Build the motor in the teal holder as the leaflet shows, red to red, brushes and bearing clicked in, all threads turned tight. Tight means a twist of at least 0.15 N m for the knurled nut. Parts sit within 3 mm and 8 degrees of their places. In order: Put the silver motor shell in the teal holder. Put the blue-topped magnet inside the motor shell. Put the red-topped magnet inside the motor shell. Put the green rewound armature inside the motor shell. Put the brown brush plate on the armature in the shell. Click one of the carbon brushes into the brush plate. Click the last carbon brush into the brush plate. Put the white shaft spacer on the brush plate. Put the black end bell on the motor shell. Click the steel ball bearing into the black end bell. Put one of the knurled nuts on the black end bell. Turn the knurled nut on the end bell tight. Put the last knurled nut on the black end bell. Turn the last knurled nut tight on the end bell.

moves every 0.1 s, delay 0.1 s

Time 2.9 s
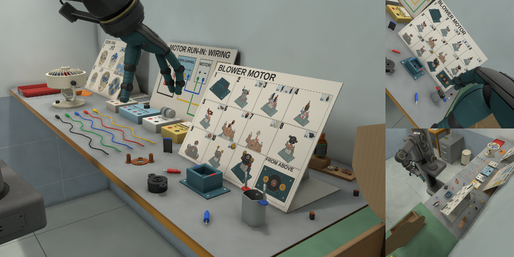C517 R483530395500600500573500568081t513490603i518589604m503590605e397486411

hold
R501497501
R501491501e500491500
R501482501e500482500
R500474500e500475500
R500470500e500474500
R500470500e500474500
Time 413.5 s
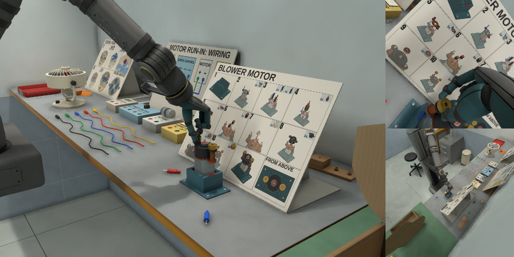C517 R502572460502600500582499557002t503528605i522548605m505538558e421475438

Rt510508498
Rt510509497i495494497
Rt510510497i496493497
hold
hold
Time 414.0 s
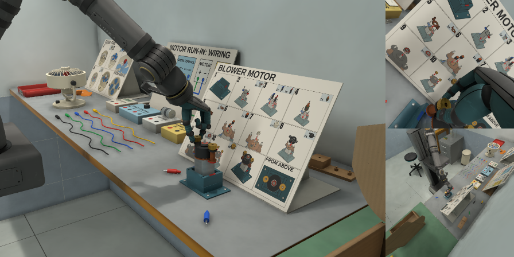C517 R502572460502600500582499557007t511525605i514552605m505538558e421475438

Rt503499499i499503500
Rt502496499i499506500
Rt500496500
Rt494498500i504502500
Rt489502500i510498500
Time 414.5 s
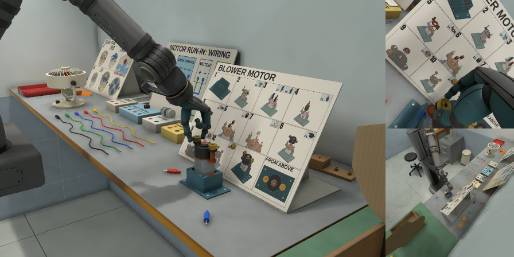C517 R502572460502600500582499557014t514521605i513557605m505538558e421475438

Rt487505500i513495500
Rt491507500i509494500
Rt498508500i502493499
Rt505510499i496491498
Rt508510499i494490498
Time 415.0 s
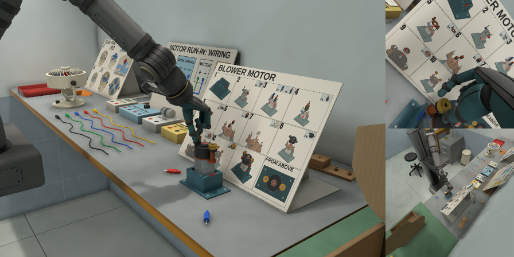C517 R502572460502600500582499557003t501528605i525550605m505538558e421475438

Rt509507499i496494498
Ri496495498
Rt508506499
Rt509507498i496495497
Rt510507498i496494498
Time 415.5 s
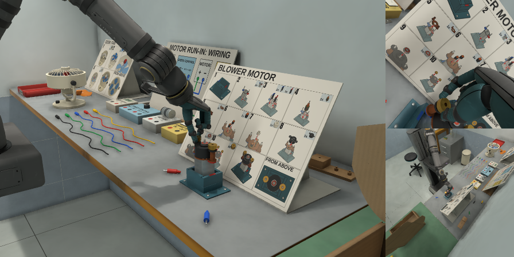C517 R502572460502600500582499557003t504528605i521549605m505538558e421475438

Rt510508498i495494498
Rt510509497i495493497
Rt509510497i496492497
hold
Rt504500500i499502500
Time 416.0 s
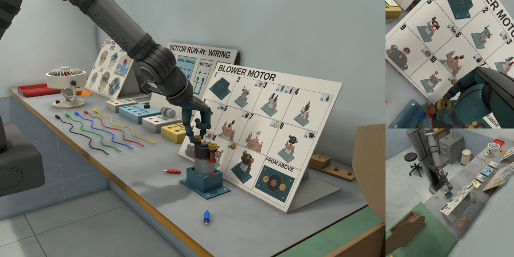C517 R502572460502600500582499557008t511525605i513552605m505538558e421475438

Rt502497499i499505500
Rt501496500i499505500
Rt497497500i503503500
Rt491500500i508500500
Rt487504500i512496500
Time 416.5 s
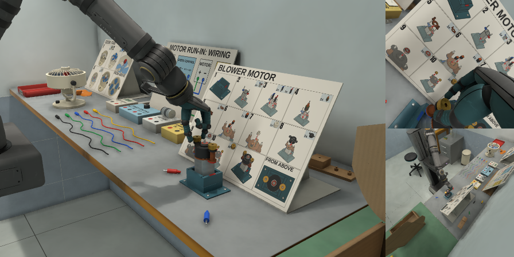C517 R502572460502600500582499557014t512521605i514557605m505538558e421475438

Rt488506500i511494500
Rt495507500i505493500
Rt502509499i498492498
Rt507511499i494490498
Rt509507499
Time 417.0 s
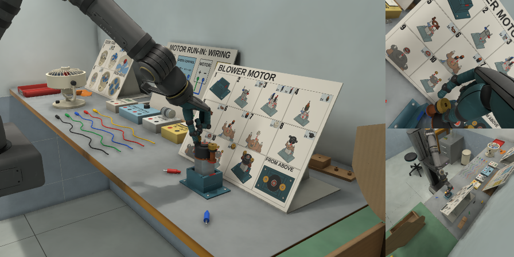C517 R502572460502600500582499557001t501529605i524548604m505538558e421475438

hold
Rt509506499i497495498
Ri496495497
Rt509507498i495495497
Rt510507498i495494497
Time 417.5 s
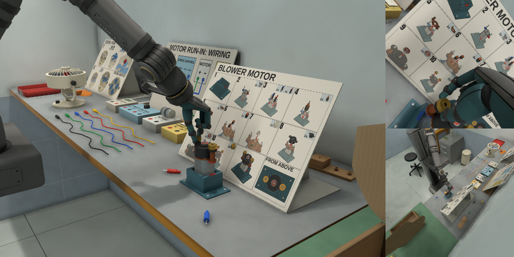C517 R502572460502600500582499557004t504527605i521549605m505538558e421475438

Rt510508497i495494497
Rt510509497
Rt508510497i498492498
Rt504501500i498501501
Rt503498500i499503500
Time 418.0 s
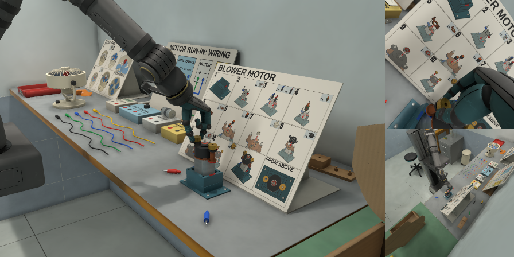C517 R502572460502600500582499557008t512525605i514553605m505538558e421476438

Rt503496500i499505500
Rt499497499i500504499
Rt493499500i506502500
Rt488502500i511498500
Rt487506500i512494500
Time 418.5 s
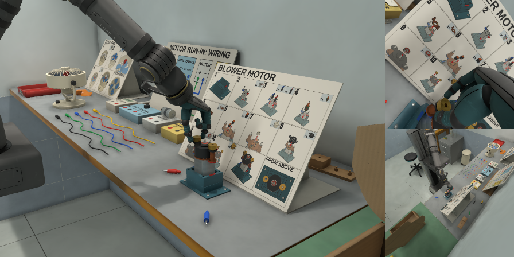C517 R502572460502600500582499557014t510521605i516557605m505538558e421475438

Rt492507500i507493500
Rt500508500i501492499
Rt506510499i496490498
Rt508510498i494490497
Rt509506499i496494498
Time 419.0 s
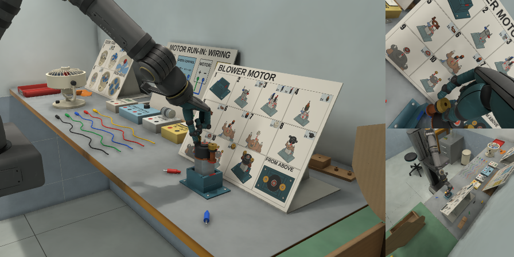C517 R502572460502600500582499557000t502529605i524547605m505538558e421475438

Ri496495498
Rt509506499i496495498
Rt509507498i495495497
Rt510507498i495495497
Rt510508497i495494497
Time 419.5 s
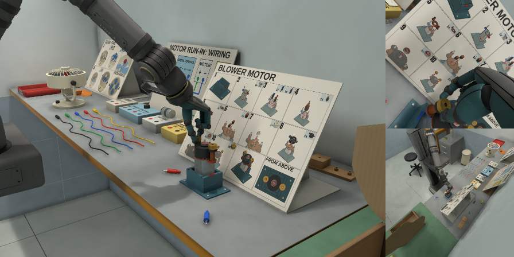C517 R502572460502600500582499557005t505526605i519550605m505538558e421475438

Rt509509497
Rt508510497i498492498
hold
Rt503499500i498502500
Rt503496500i499505500
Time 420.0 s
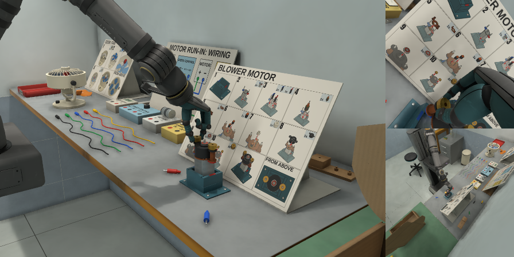C517 R502572460502600500582499557008t512525605i514552605m505538558e421475438

Rt501496500
Rt496498500i503503500
Rt490501500i509500500
Rt487505500i512496500
Rt490507500i510494500
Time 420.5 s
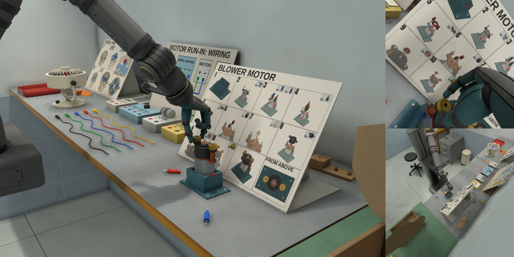C517 R502572460502600500582499557013t507522605i519557605m505538558e421475438

Rt496508499i503493499
Rt503509499i497491498
Rt507510499i494490497
Rt509507500
Ri497495498
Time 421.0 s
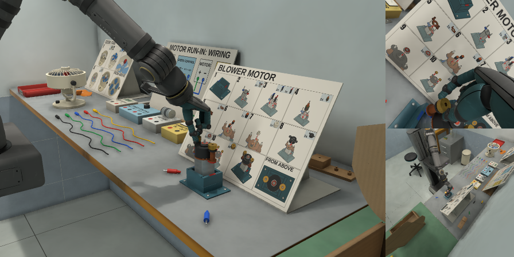C517 R502572460502600500582499557001t501529605i522548605m505538558e421475438

Rt509506499i497495498
Rt509507498i496495498
Rt509507498i495495498
Rt510508497i495494497
Rt510509497i496494497
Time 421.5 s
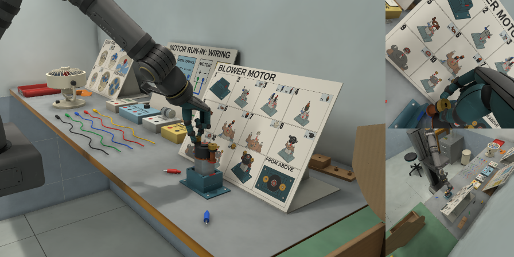C517 R502572460502600500582499557006t506526605i518550605m505538558e421475438

Rt509510497i497493497
R500500500i498492498
Rt503500500i498501501
Rt502497499i498504500
Rt502496500i499505500
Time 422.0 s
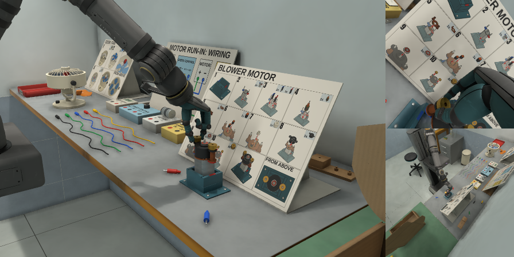C517 R502572460502600500582499557009t513524605i513554606m505538558e421475438

Rt499497500i502504500
Rt492499500i507501500
Rt487503500i511497500
Rt487506500i511494500
Rt493507500i506493499
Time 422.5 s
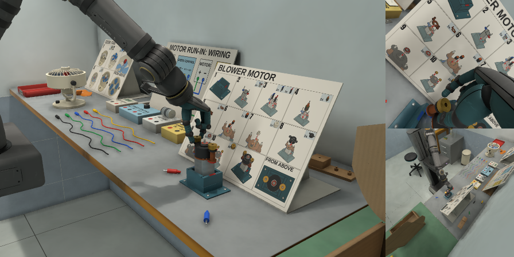C517 R502572460502600500582499557012t504522605i521556606m505538558e421475438

Rt501509499i500492498
Rt507511499i495490498
Rt508510499i495491498
Rt508506499i496494498
Rt508506499
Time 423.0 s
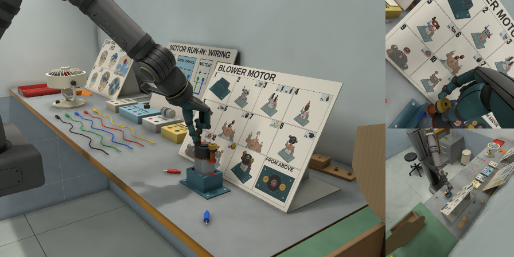C517 R502572460502600500582499557001t502529605i523547605m505538558e421475438

Rt509506499i496495498
Rt509507498i495495497
Rt510508497i495495497
Rt510509497i495494497
Rt509510497
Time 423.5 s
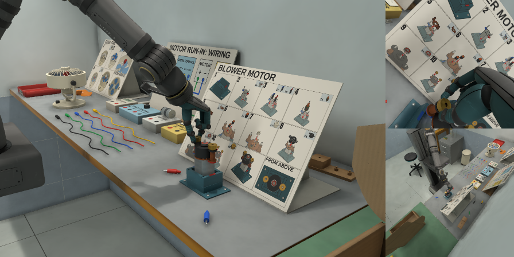C517 R502572460502600500582499557006t507526605i518551605m505538558e421475438

Rt508510497i498492498
hold
Rt503498500i498503500
Rt501496500i498505500
Rt500496500i499505500
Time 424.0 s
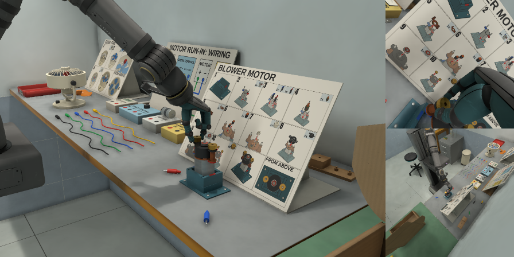C517 R502572460502600500582499557010t514524605i513554605m505538558e421475438

Rt495498500i505502500
Rt489502500i510498500
Rt486505500i512495500
Rt490507500i508494500
Rt498508499i502493499
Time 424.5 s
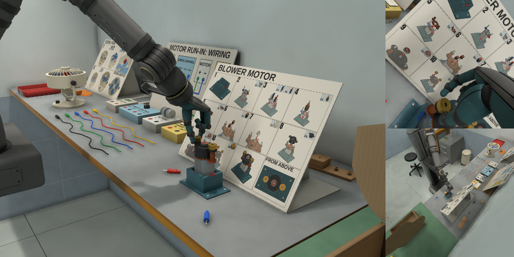C517 R502572460502600500582499557010t501524605i524554606m505538558e421475438

Rt506510499i497491498
Rt509510498i495490497
Rt509506499i496494498
hold
Rt508506499i496495498
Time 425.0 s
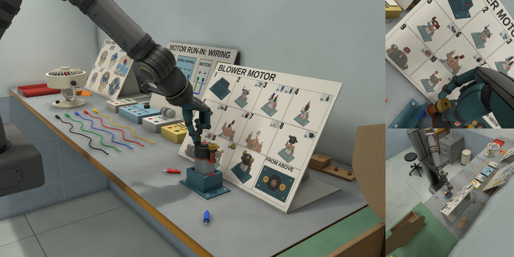C517 R502572460502600500582499557001t503529605i523548605m505538558e421475438

Rt509507499i495495498
Rt510507498i495495497
Ri495494497
Rt510509497i496493497
Rt509510497i497492498
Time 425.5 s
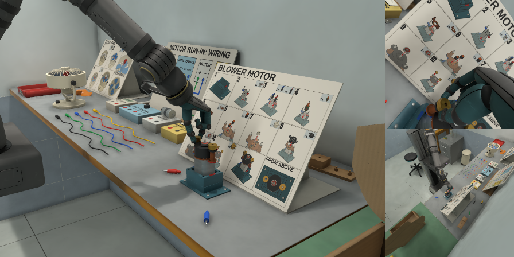C517 R502572460502600500582499557007t508526605i517552605m505538558e421475438

hold
Rt504500500i498501500
Rt502496500i498504500
Ri499505500
Rt497497500i503503500
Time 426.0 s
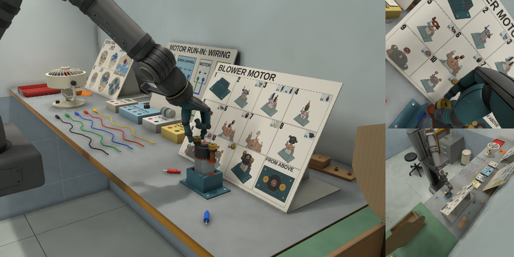C517 R502572460502600500582499557011t514523605i513555605m505538558e421475438

Rt491500500i508500500
Rt487504500i512496500
Rt488506499i511494499
Rt495507499i505493499
Rt502509499i498492498
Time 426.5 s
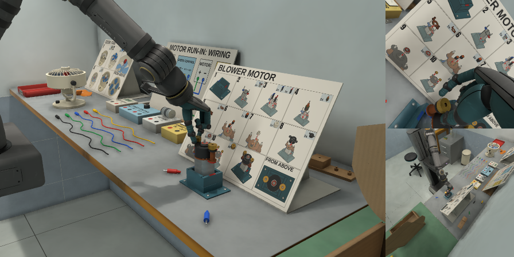C517 R502572460502600500582499557007t500525605i526553605m505538558e421475438

Rt507510499i494490498
Rt509507500
Ri496495499
Rt508506499i496495498
Rt509506498
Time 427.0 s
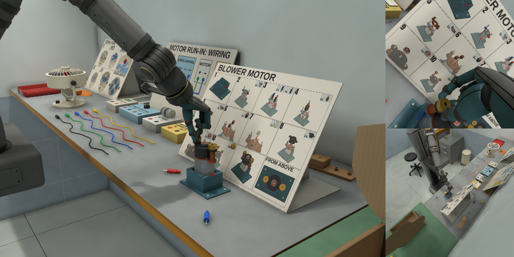C517 R502572460502600500582499557002t503528605i522548605m505538558e421475438

Rt509507498i496495497
Rt509508498i495494497
Rt510508497i495494497
Rt509509497i496493497
Rt508510497i498492498
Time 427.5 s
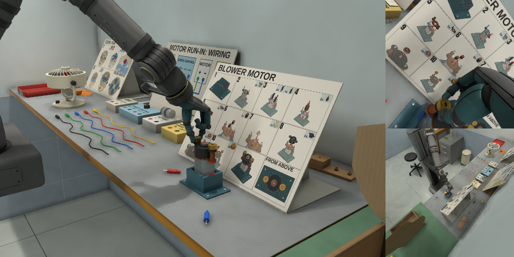C517 R502572460502600500582499557007t509525605i515552605m505538558e421475438

Rt504500500i498501500
Rt503498500i499503500
Rt503496500i499505500
Rt500497500i501504500
Rt493499500i506501500
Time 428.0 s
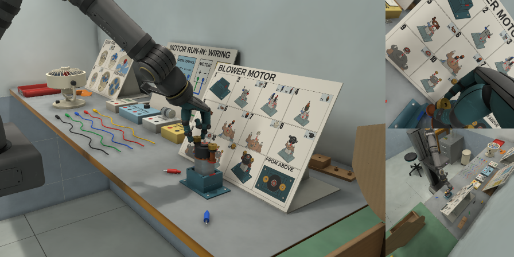C517 R502572460502600500582499557012t514522605i513556605m505538558e421475438

Rt488502500i511497500
Rt487506500i512494500
Rt492507500i507494500
Rt499508499i500493499
Rt506510499i495491498
